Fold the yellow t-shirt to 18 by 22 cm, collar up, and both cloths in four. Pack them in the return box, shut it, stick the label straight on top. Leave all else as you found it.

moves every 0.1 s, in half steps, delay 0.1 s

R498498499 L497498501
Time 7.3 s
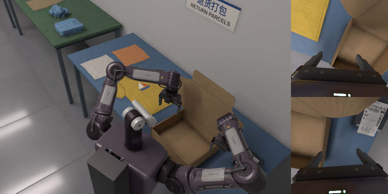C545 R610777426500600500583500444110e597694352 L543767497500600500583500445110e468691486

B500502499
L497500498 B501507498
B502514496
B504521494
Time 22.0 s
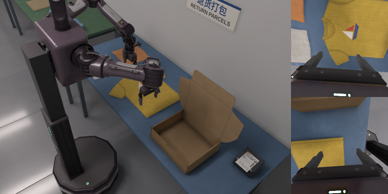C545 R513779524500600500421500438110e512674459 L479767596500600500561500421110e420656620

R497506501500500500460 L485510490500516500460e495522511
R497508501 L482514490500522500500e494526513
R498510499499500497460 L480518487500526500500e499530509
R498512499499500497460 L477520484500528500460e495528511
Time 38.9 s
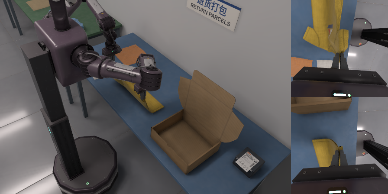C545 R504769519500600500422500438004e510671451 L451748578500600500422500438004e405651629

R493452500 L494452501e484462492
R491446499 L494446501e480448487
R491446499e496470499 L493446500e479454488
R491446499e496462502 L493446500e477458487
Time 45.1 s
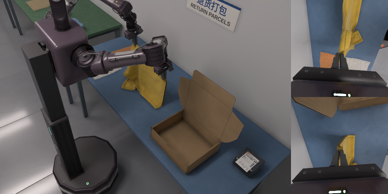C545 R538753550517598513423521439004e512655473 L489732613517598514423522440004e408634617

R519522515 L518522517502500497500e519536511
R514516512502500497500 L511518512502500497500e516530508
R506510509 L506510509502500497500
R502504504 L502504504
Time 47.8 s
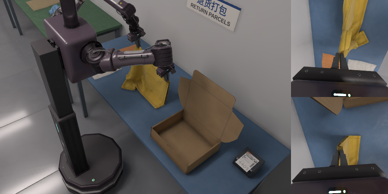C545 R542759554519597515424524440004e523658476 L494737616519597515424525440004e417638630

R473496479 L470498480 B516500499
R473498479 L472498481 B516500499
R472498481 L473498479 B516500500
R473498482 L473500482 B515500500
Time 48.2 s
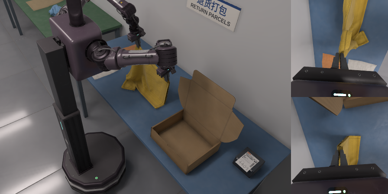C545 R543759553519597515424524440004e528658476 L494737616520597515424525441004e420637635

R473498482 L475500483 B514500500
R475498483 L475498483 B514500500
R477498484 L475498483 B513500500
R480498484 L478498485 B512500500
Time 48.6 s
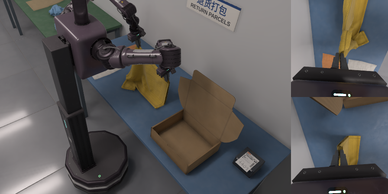C545 R543759554519597515424524440004e532659476 L494737616520597515424525441004e423636640

R480498487 L480498487 B510500500
R483498489e498494499 L483498489e499494497 B509500500
R485498490 L484500492 B508500500
R488498492 L486500493 B506500500
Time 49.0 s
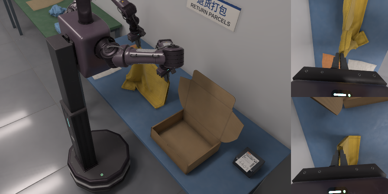C545 R543759554519597515424524440004e535659476 L494737616519597515424525441004e426636643

R490500493 L489498495 B504500500
B503500500
R494498498 L495498497
hold
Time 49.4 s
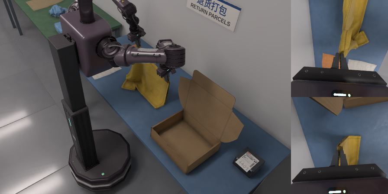C545 R543759554519597515424524440004e536659477 L494737616519597515424525441004e427635644

hold
hold
hold
hold
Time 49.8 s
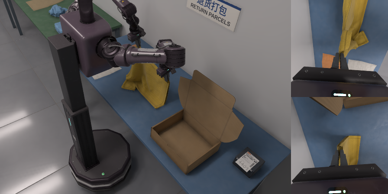C545 R543759554519597515424524440004e537659477 L494737616519597515424525441004e427635644

hold
hold
R502504504 L501504503
R507510507e506516509 L506508506
R514516512e508524513 L513516513501500498500
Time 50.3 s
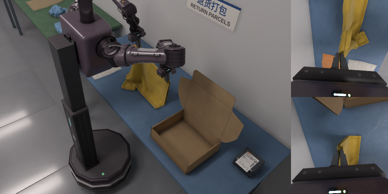C545 R543760554519597515424524440004e537659477 L495738616519597515424525440004e428636644

R518522517501500498500 L518522517
R524528521 L521526519
R526532522501500498500 L522528522501500498500
R525532524 L523530523502500497500
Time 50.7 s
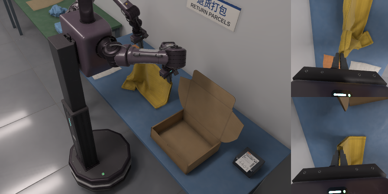C545 R549765558519597516424525440004e538663481 L499743620520597516424525441004e431638645

R524530521501500498500e508524527 L523532523
R524530521e508534524 L523530523
R524530521501500498500 L524530521
R523528520502500497500 L524530521502498497500
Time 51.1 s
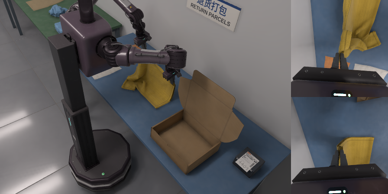C545 R555773563520597516424525440004e540668486 L506750625521596517424527441004e435643645

R523528520 L524532521
R521528519 L524530521e513544509
R521526519 L523530523501500498500e510554514
R521526519501500498500 L523532523502500497500e510550509
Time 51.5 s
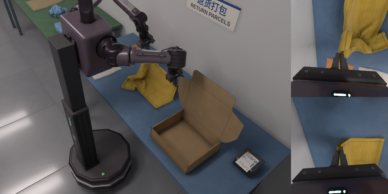C545 R560780568521596517424527440004e541672492 L512758630522596518425528441004e439650645

R519526518 L524530521
R519526515 L524530521502500497500
R519524515 L524530521
R518524517 L523532520502500497500e518538495
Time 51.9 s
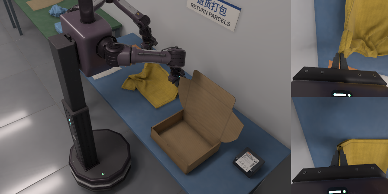C545 R565786572521596517424527441004e541675498 L518765635523595519425530441004e442659646

R519524515 L524532521e513548499
R516524516 L524532521502500497500
R516522516 L524532521502500497500
R517522514 L524530521503500495500
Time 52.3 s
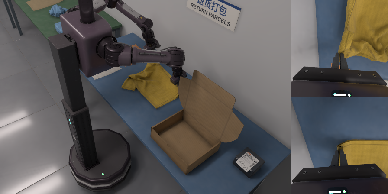C545 R570792575521596517424527440004e541679504 L524773640525595520426532441004e445667645

R515522513 L523530520
R515522513 L523532520502500497500
R515522513 L524532521502500497500
R513520513 L523532520502500497500e516548484
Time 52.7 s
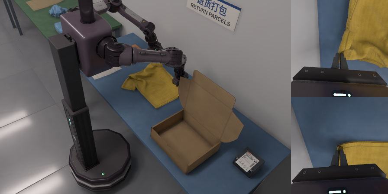C545 R574798579521596517424527440004e540684509 L530781645527594522426534442004e448673642

R513518513 L522532517502500497500
R510518509 L519530518502500497500
R509514508 L518522517502500497500
R507510504501500498500 L512516511
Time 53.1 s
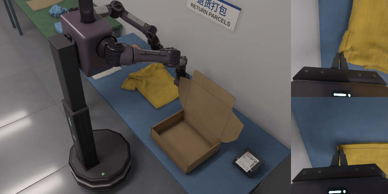C545 R577802581521596517424527440004e538688515 L535788649528593523427537442004e451681639

R502504504 L506510506
R500502500 L501506503501500498500
hold
hold
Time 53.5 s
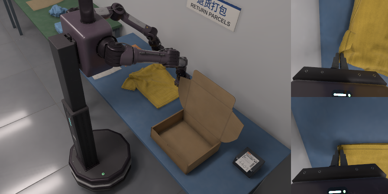C545 R579804582522596518425528441004e537689516 L537790650529593523427537443004e453685637

L497496501
hold
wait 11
L499500504
R498498499 L502506508501500498500
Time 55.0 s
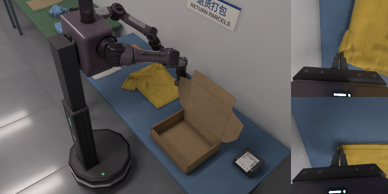C545 R578804582522596518425528441004e537690516 L537790651529593523427538443004e453685637

R500500500 L505512513502500497500
L509516518503500495500
R500502500 L513518521503500495500
R500502500 L516520523504500493500e511542473
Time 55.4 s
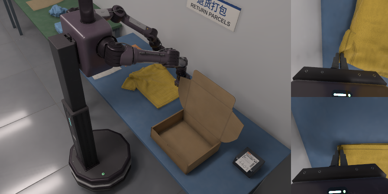C545 R579804582522596518425528441004e537690517 L540793654532592525428540443004e454688635

R500502500 L515522524504500493500e507548471
R500500500 L512522525503500495500
R500500500497500501500 L512518522503500495500
R500500500 L509514518503500495500
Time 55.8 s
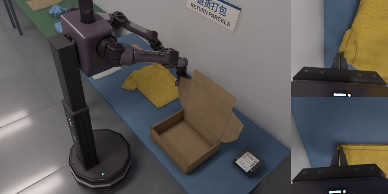C545 R580805582522596517425528441004e537691518 L544799659535590527430544444004e455696630

R498500499500500500500 L504512515503500495500
R498500496 L500506510
hold
hold
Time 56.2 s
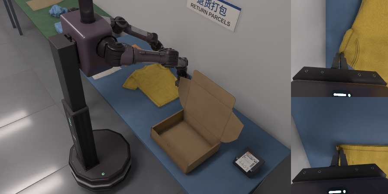C545 R580806583521596517424527440004e536691519 L547802662537588528431547445004e457701623

hold
L493496500
hold
hold
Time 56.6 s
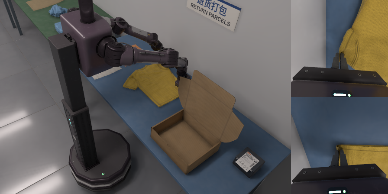C545 R580806583521596517424527440004e536691518 L547802662537588528431547445004e458702622

hold
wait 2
L491494499
hold
hold
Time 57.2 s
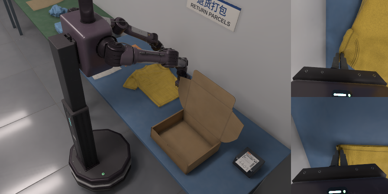C545 R580806582521596517424527440004e536691518 L547802662537588528431547445004e458702622

hold
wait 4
R498496499 L489490495
L487484491501498503500
R499494502497500501500 L483476486497498505500
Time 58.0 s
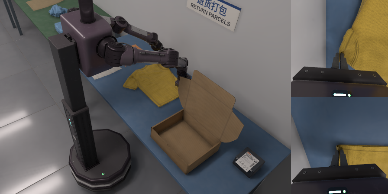C545 R580806582521596517424527440004e536691519 L546801662537588528431547445004e457701624

L480470479496500507500
R498494499499500502500 L477468477496500507500
R498494499499500502500 L475468473494500508500
R498492499499500502500 L473470472494500508500
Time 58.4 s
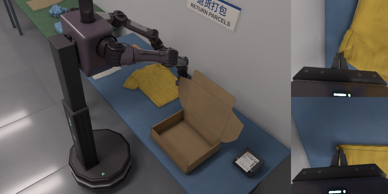C545 R580805583520597516424525440004e536691520 L543795658532591526429541443004e456694630

R496492499498500503500 L473474472496500507500
R494492498 L470478470496500507500
R494492498497500501500 L466480468493500507500
R493494496497500501500 L466482468493500507500
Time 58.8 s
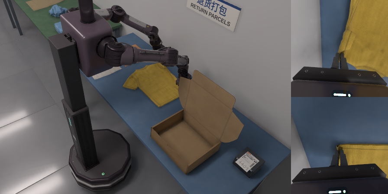C545 R580804583518597514424523440004e536691520 L537790651527594522427535442004e453688636

R493494496499500502500 L464486468494500508500
R494496494498500503500 L465490469496500507500
R494496494 L465496469496500507500
R490498493499500502500 L465506469494500506500
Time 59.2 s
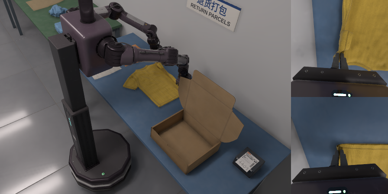C545 R579803582517598513423521439004e536690521 L530787645522596519425529441004e450685640

R490500493499500502500 L466512472494500506500e499504502
R489502495499500502500 L466520472496500507500e502506497
R487502494499500502500 L467522470496500507500
R488502492498500503500 L466526472496500507500
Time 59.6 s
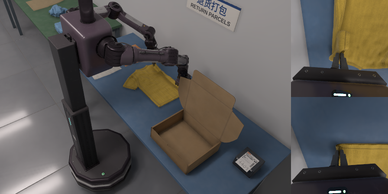C545 R578804581515598512423519439004e536690520 L523791638517597515424523440004e448685642

R490502493 L468526476494500506500
R492504494497500501500 L470526480494500506500
R492504494497500501500 L471528478496500507500
R492506494498500503500 L471530478497500505500
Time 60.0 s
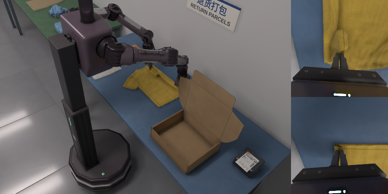C545 R576805580514599510423517439004e536690520 L517797633513599511423517439004e446688642

R493506493 L475530480497500505500
R493506496499500502500 L477528484497500505500
R495506497499500502500 L480524487496500502500
R495504497 L483520489496500502500
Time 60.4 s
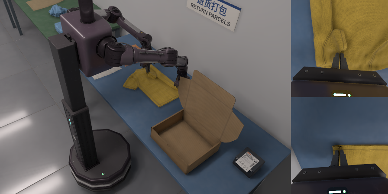C545 R575807579512599509422515439004e536692521 L512804629509599508422512438004e446692641

R494502498 L487514494
hold
hold
L498498499
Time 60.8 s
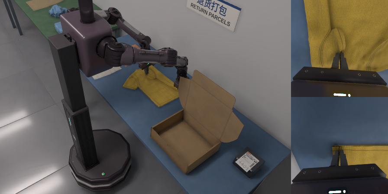C545 R575808579511599509422515439004e535692521 L510807628508599507422511438004e446694641

hold
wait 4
R498502499498500503540 L500504500499500502540
R500504500496500507540 L502510501498500503540
R497504501496500507540 L500510500497500505540
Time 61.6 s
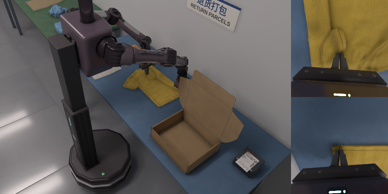C545 R575808579510599508422512439004e535693523 L511808628508599507422510438004e446695641

R496502499495500504540 L497506501495500504540
R495500497 L494504498497500501540
R492498494 L493502496500500500534
R488498489 L488500492
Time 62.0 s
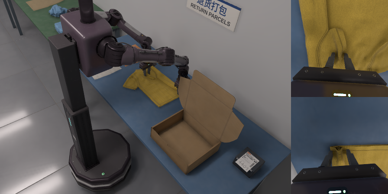C545 R575809579507600505422509438044e533695527 L511809628506600504422507438037e447696639

R485498487 L485498487
R480498487 L480498484e498496503
R481498485 L477498484
R485496490 L484498492
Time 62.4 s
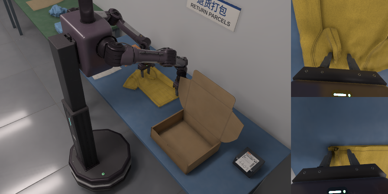C545 R572810576507600505422509438049e534693523 L507809625505600504422507438049e446696640

hold
hold
hold
hold
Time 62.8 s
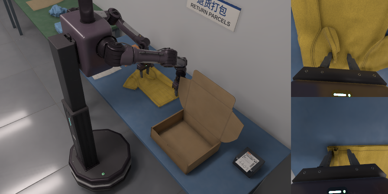C545 R571809575507600505422509438049e535692521 L506809624505600504422507438049e445695641

R493498496499500502500 L495498497
R490498493 L490498493
R487498491499500502500 L487498491499500502500
R486498488499500502500 L485498490498500503500
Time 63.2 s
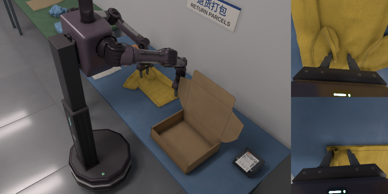C545 R570809575506600504422508438049e535692521 L505809624505600504422507438049e445695641

R483498486498500503500 L482498488
R480498484498500503500 L481498485499502502500
R478498485498500503500 L481500485496502502500
R480498484498500503500 L480500484496500502500
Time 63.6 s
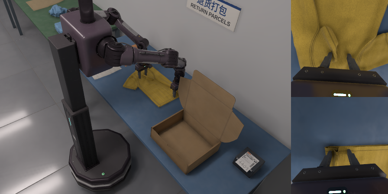C545 R566810572504600503422505438049e536691519 L502809621503600503421504439049e444695642

R480498484498500503500 L478498485498500503500
R478498485498500503500 L480498487
R482498488498500503500 L482498488499500502500
R485498487498500503500 L483498489
